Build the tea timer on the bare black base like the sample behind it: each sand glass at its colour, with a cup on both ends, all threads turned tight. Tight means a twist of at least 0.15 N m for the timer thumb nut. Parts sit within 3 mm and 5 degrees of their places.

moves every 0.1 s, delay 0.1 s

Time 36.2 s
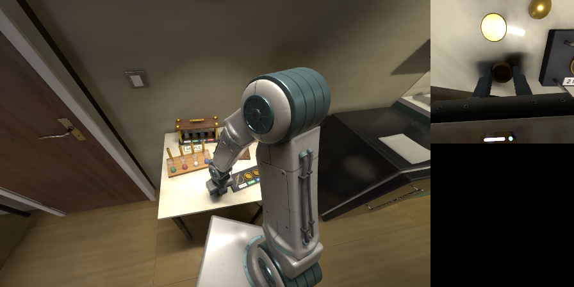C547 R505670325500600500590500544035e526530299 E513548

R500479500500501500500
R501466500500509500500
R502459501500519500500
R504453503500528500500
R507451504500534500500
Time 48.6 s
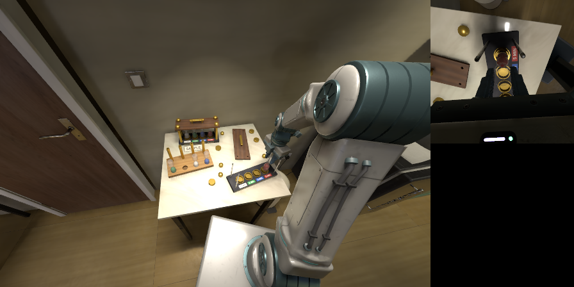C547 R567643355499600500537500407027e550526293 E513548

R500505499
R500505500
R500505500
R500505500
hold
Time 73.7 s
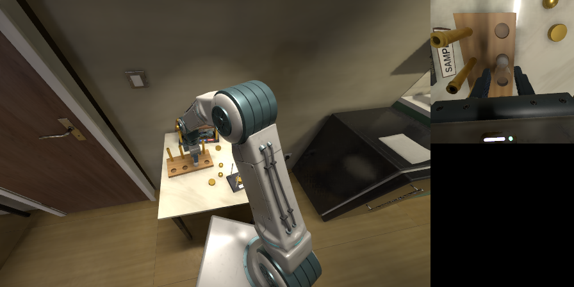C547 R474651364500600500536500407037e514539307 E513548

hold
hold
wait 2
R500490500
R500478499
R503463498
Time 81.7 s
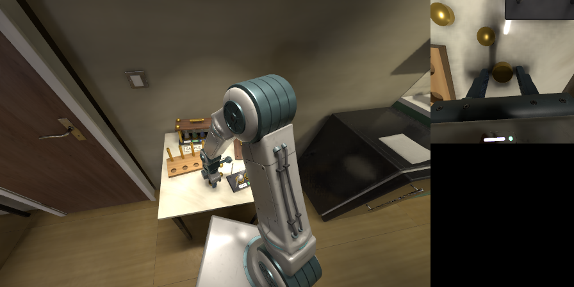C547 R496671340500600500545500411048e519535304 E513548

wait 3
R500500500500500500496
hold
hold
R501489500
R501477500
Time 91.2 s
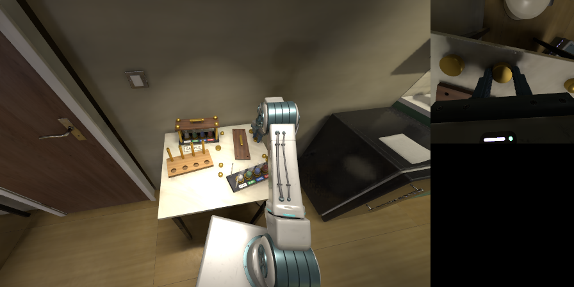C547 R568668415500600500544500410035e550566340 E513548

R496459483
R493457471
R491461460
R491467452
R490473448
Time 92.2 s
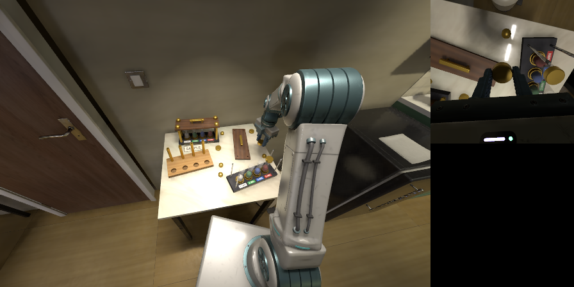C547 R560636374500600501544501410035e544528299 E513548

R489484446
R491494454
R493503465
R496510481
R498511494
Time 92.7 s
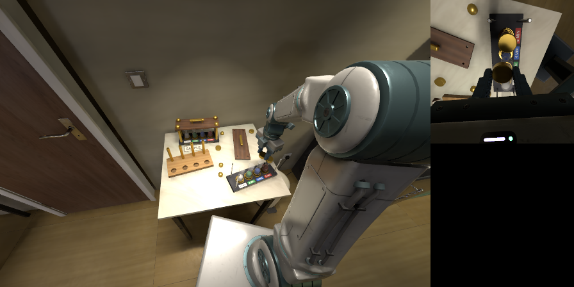C547 R555633351500600500544500410035e544522282 E513548

R500507499
hold
R501500500
hold
hold
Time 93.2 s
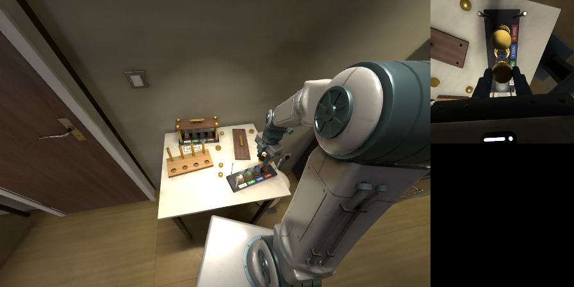C547 R555635351500600500544500410035e544522283 E513548

R500502500
R500504500
R500506500
R500505500
R500505500
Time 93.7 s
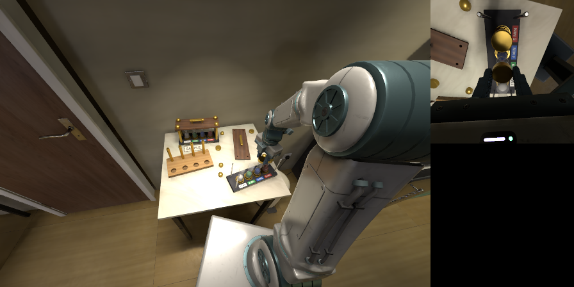C547 R555637351500600500544500410035e544522284 E513548

R500505500
R500506500
R500505500
R500505500
R501505500
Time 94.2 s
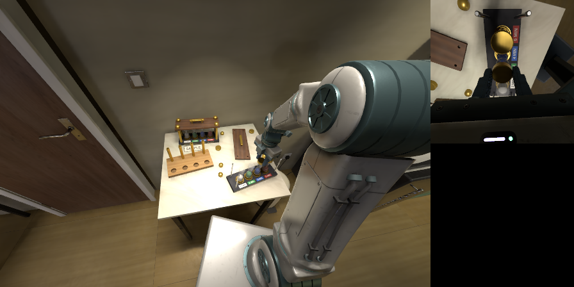C547 R555640351500600500544500410035e544523286 E513548

R501506499
R500505500
R500503500
R500501500500500500509
hold
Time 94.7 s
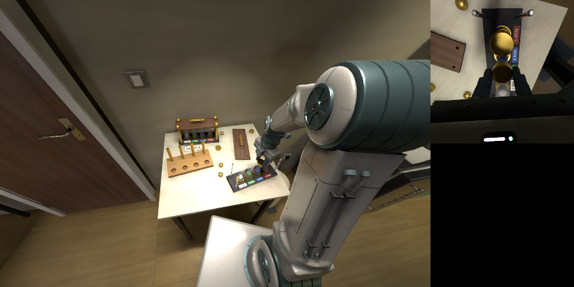C547 R556642351500600500544500410035e544524288 E513548

hold
hold
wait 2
R500490500
R500480502
R501474512
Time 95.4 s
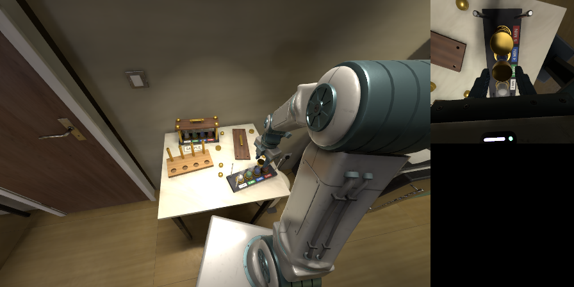C547 R556638351500600500544500410044e544523285 E513548

R503477525500500500504
R504489540
R505502548
R505512552
R505515551
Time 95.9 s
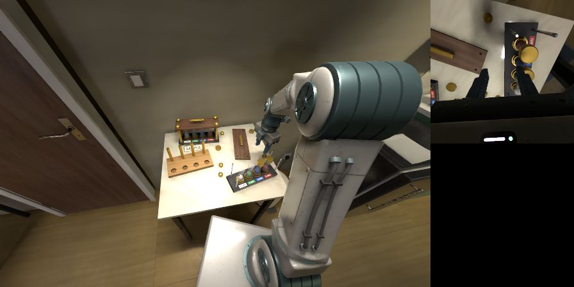C547 R558634371500600500544500410048e544528299 E513548

R505517550
R506517550
R506518550
R505518550
R505518550
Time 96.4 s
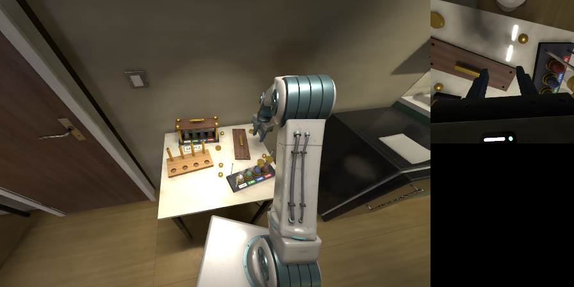C547 R560643397500600499544500410048e545543321 E513548

R505517550
R505517550
R505518550
R506521550
R506522548
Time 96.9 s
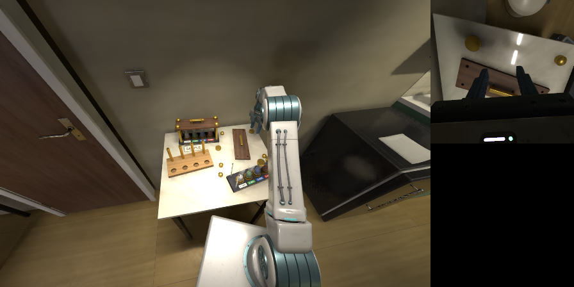C547 R563653423500600499544499410048e548568341 E513548

R505523540
R504523531
R501520518
R501516508
R500507502
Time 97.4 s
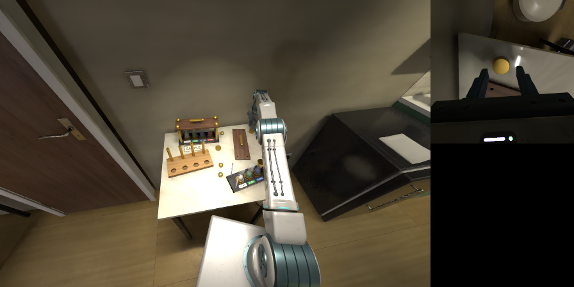C547 R564664436500600500544500410048e552592350 E513548

hold
hold
R500500500
R500501500
R500505500
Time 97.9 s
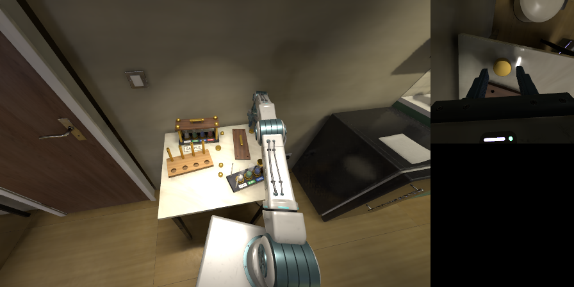C547 R564664436500600500544500410048e552592350 E513548

R499509500
R499513500
R500513500
R500510500
R500505500
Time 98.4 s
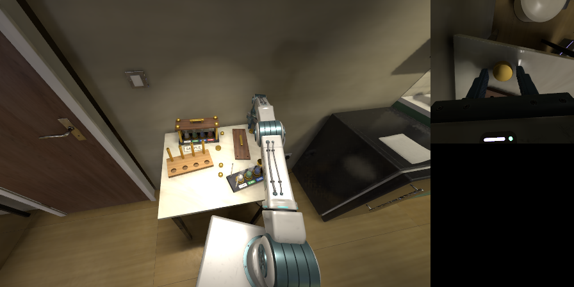C547 R564670436500600500544500410048e552595351 E513548

R500502500
hold
R500500499500500500484
hold
hold
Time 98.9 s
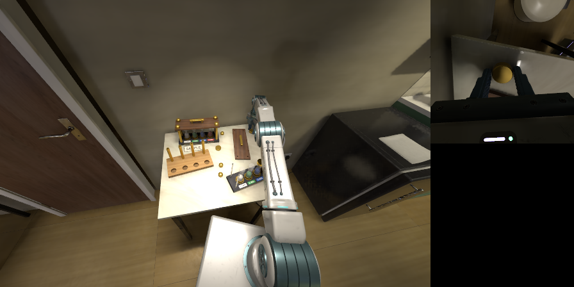C547 R564670436500600500544500410035e552595351 E513548

hold
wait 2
R500489500
R500478497
R497468487
R494465475
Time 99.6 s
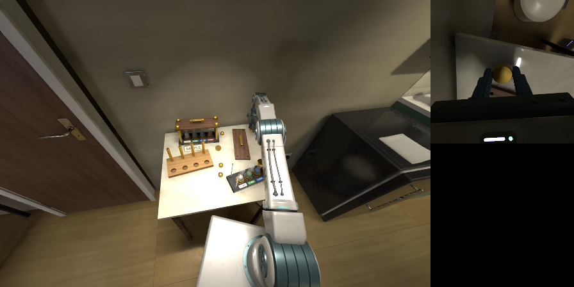C547 R563663434500600500544500410035e551587349 E513548

R491465463
R490470453
R489476448
R488480446
R488482446
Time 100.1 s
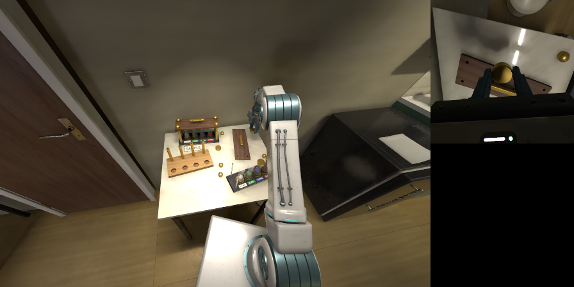C547 R558649411500600501544501410035e545554332 E513548

R488482445
R488481445
R488481446
R488482446
R488482446
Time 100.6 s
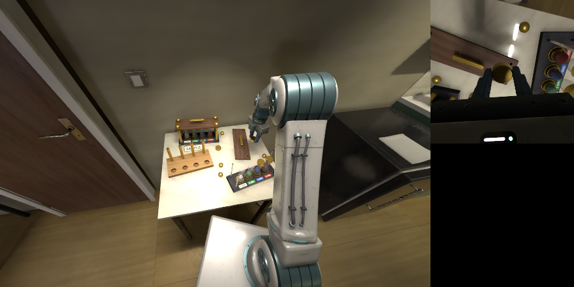C547 R553640386500600501544501410035e542537314 E513548

R488482446
R488482446
R488484446
R488488447
R490497456
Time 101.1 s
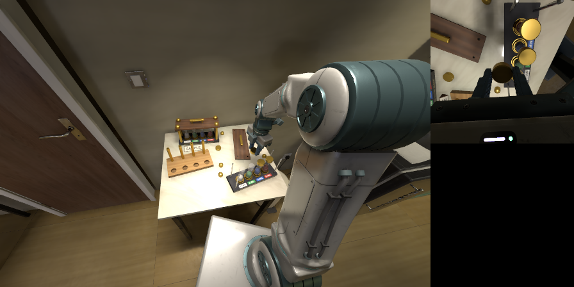C547 R546631355500600501544501410035e542522283 E513548

R493506467
R496511483
R498511493
R500507499
hold
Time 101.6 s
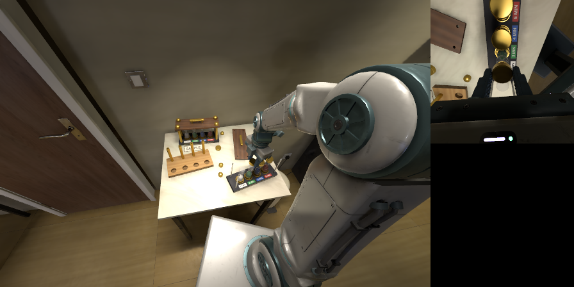C547 R544635346500600500544500410035e543521278 E513548

hold
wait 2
R500502500
R500504500
R500506500
R500505500
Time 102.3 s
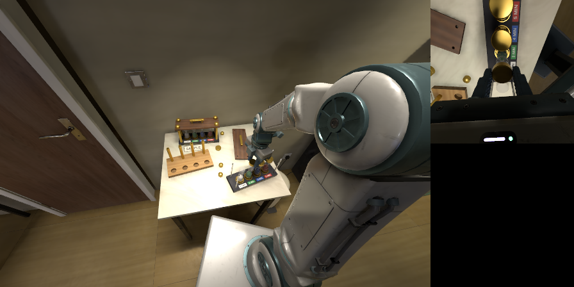C547 R544636346500600500544500410035e542521279 E513548

R500505500500499500500
R500505500
R500506500
R500506500
R500505500
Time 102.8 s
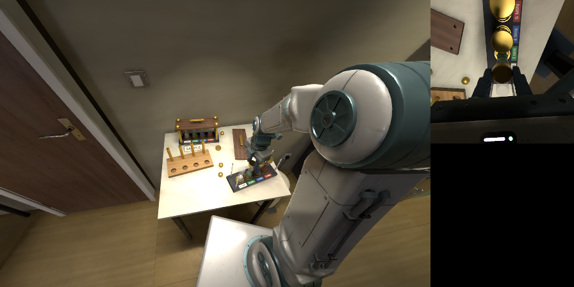C547 R544639346500600500545500411035e542522282 E513548

R500505499
R500505499
R500505500
hold
R500501500500500500510
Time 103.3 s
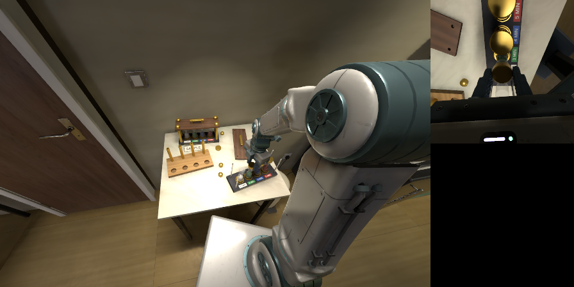C547 R544642346500600500545500411035e542522283 E513548

R500500500500500500508
hold
hold
hold
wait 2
R500491500
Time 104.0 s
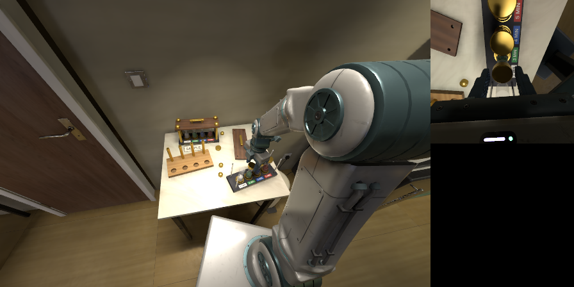C547 R544642346500600500545500411043e542522283 E513548

R499481502
R492476510501495500500
R484478521500489500504
R477487533500481499500
R472496540501475499500
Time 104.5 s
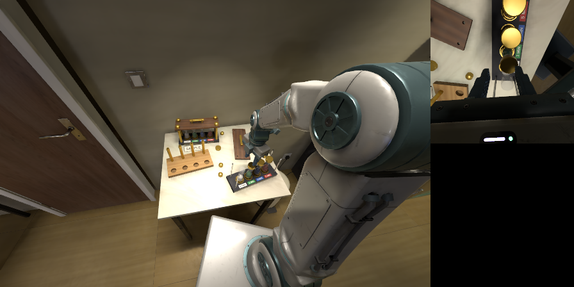C547 R539633352500600500554500416047e541522283 E513548

R470503542501471499500
R469506542501469499500
R469508542501467499500
R470509542502467500500
R470510541502468500500
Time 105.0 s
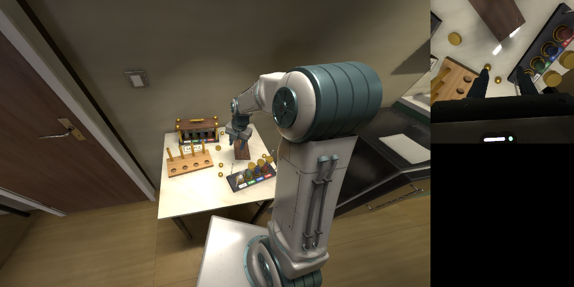C547 R524635374502600502590499456047e535530301 E513548

R471512540502470500500
R472519538502473500500
R475527535502477501500
R480536528501483501500
R485541521501489500500
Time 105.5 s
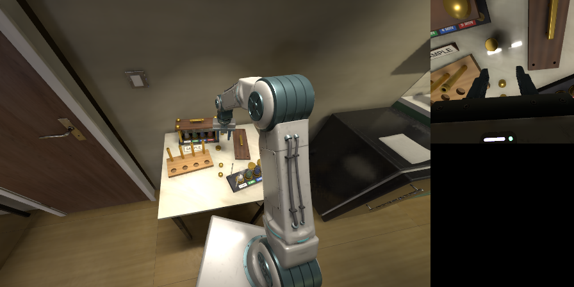C547 R509645393500600505600500503047e531543319 E513548

R490541513501494500500
R494537506
R499527502
R500518500
R500508500
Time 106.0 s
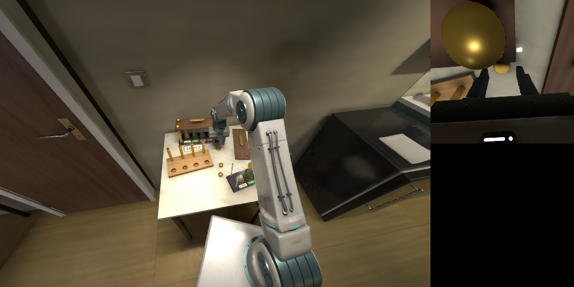C547 R506663398499600506599500511047e528552328 E513548

R500503500
R501500500
hold
R501501500
R500504499
R499509499500499500500
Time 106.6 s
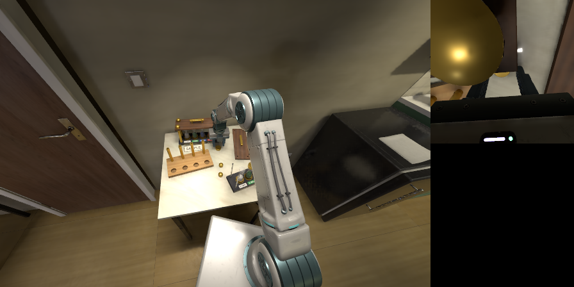C547 R506665398499600506599500511047e528553328 E513548

R499512499
R500513500
R500510500
R500506500
hold
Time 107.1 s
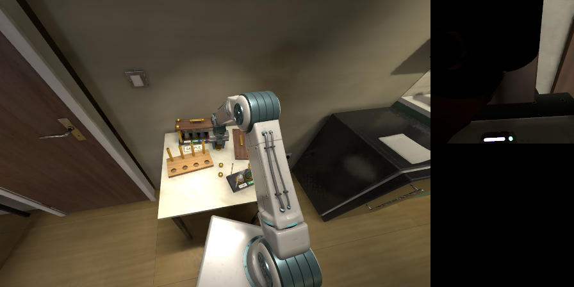C547 R505670398499600506599500512047e527555330 E513548

hold
R500500500500500500485
hold
hold
hold
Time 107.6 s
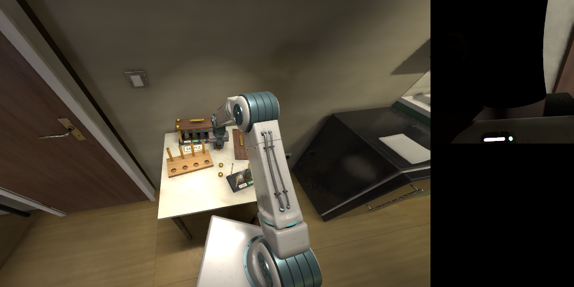C547 R505671398499600506599500512035e527556331 E513548

hold
R501499500500500500497
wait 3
R500490500
R500478499
R501464498500501500500
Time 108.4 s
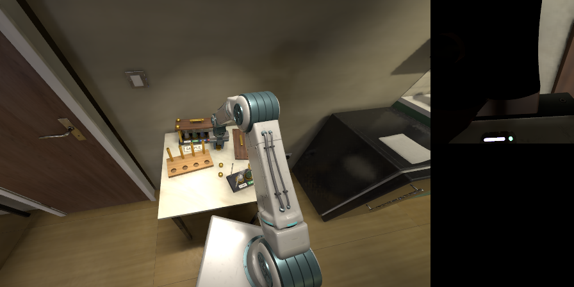C547 R506668398499600506599500512035e528553329 E513548

R502456495500502500500
R504450490500503500500
R508449484500505500500
R512452476500509500500
R516458468499513500500
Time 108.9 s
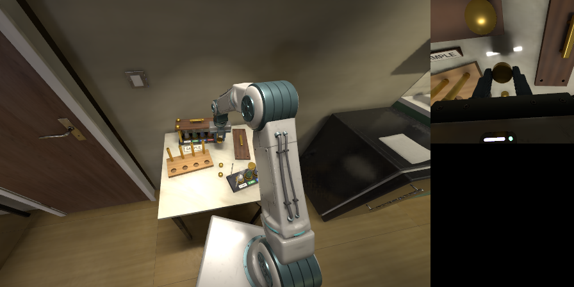C547 R508644393500600507600500505035e531539315 E513548

R518467460499518500500
R521475455500521500500
R523481451500524500500
R524484450499526500500
R524487450499526499500
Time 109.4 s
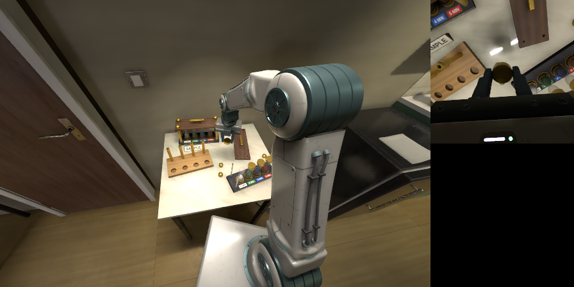C547 R518630371501600507595501470035e536525291 E513548

R523489450499525499500
R523494449500524500500
R523502451500521500500
R518514463499514500500
R511522478499508500500
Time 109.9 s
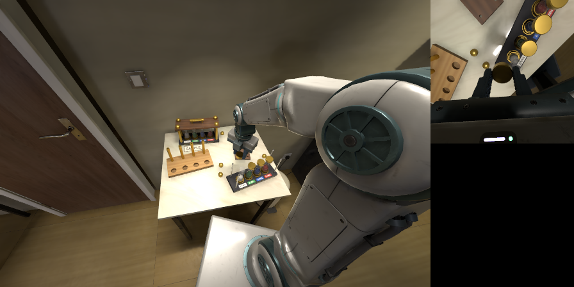C547 R530628345503600505575501434035e542520271 E513548

R505521491
R501514497
R500507499
hold
hold
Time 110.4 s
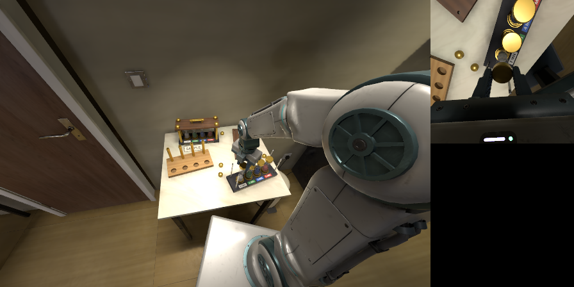C547 R532635341504600504572500431035e542520273 E513548

hold
R500501500
R500503500
R500505500
R501505500
R501505500
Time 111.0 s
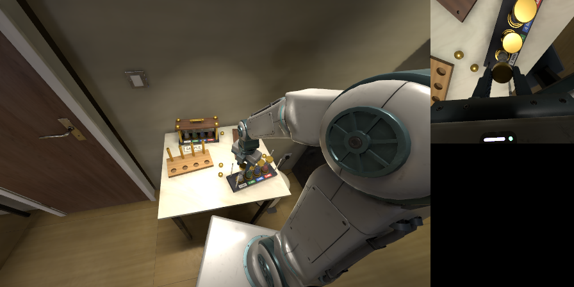C547 R532637342504600504572500431035e541520274 E513548

R500505500
R500506500
R500506500
R500505500
R500505500
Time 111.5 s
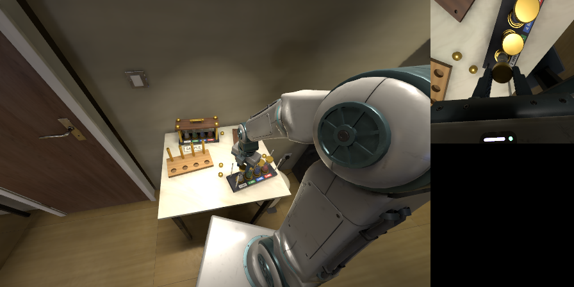C547 R532639342504600504572500431035e541521276 E513548

R500505500
R500505500
R500504500
hold
R500500500500500500510
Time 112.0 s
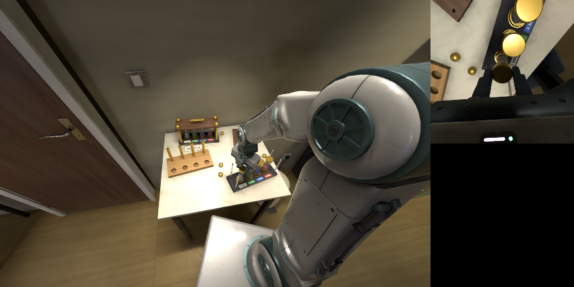C547 R532642342504600504572500431035e540521278 E513548

R500500500500500500509
hold
hold
hold
hold
R500489500
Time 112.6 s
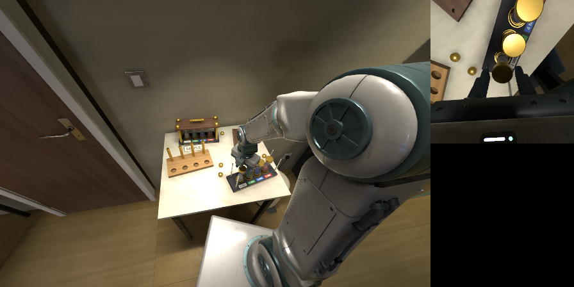C547 R532642342504600504572500431044e540521278 E513548

R500478500
R497466502
R493461507
R482462517
R472469526499500500483
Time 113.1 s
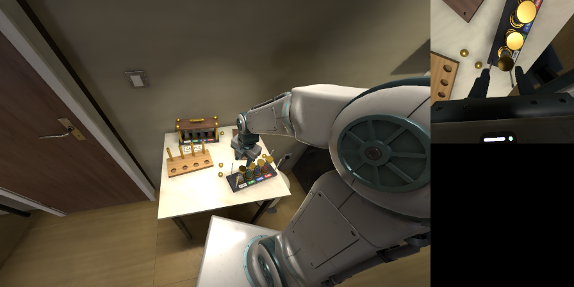C547 R529626345504600505572501431044e542519270 E513548

R464484533
R461498536499500501500
R459507536499500501500
R459511536499500502500
R459512536499500502500e475517540
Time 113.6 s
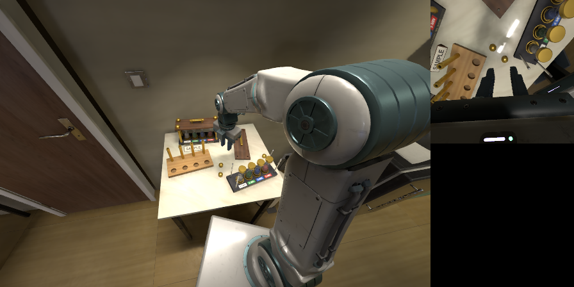C547 R511623361503600502572500431027e536523284 E513548

R460512536
R460513536499500501500
R461514535
R466515531
R473515525500500501500
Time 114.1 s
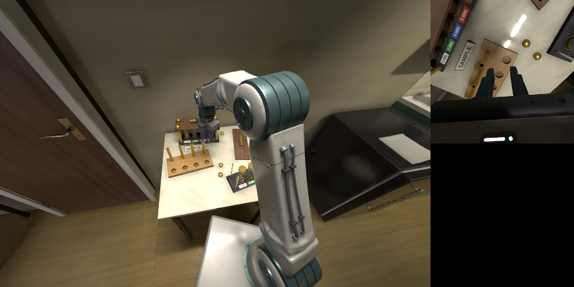C547 R489631380501600500572499431027e521536307 E513548

R483515516
R492514508
hold
R500502500
hold
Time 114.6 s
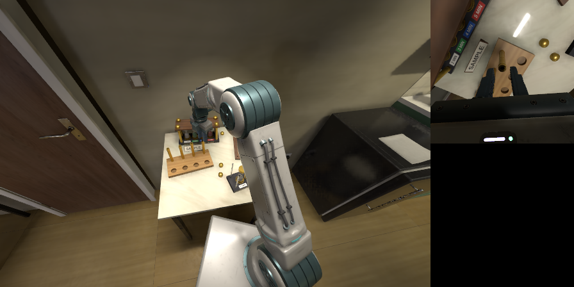C547 R484636385500600500572500431027e518541312 E513548

hold
R500504500
R500509500
R500516500
R501519500
R501518500
